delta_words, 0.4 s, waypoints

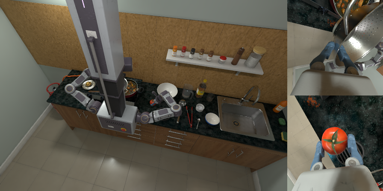R 115 1286 985, -44 87 24, 48 0 88, 59. L -378 1112 1065, 50 86 -3, 86 -50 -5, 4. Base. Camera 2336, 1 77 64, 100 -1 0

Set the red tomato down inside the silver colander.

R right 1 up 1 close 2 L up 1 tipright 1 close 4 B500424499
